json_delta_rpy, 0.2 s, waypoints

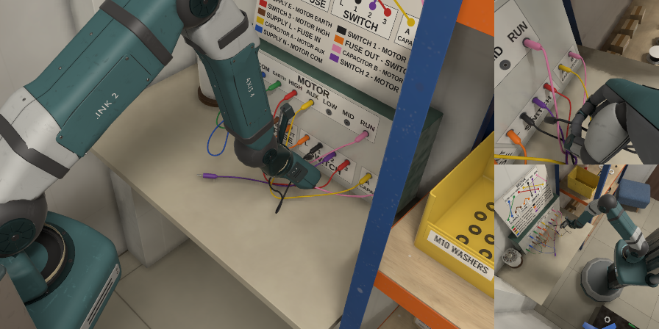R 563 -280 924, 77 22 -60, -15 -85 -51, 0, tips 18 40 106, 19 50 107, 7 45 63. Base. Camera -256 -394 1717, 69 19 -70, 28 -96 1

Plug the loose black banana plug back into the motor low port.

{"arm": {"position": {"x": -2.8, "y": 1.8, "z": 5.5}, "thumb": {"thumb_x": 1.2, "thumb_y": 11.7, "thumb_z": -6.4}, "index": {"index_x": 2.4, "index_y": -11.0, "index_z": -7.6}, "middle": {"middle_x": 0.0, "middle_y": -0.2, "middle_z": 0.1}}, "base": {"forward": 0.3, "left": 0.0, "turn_left": 0.0}}
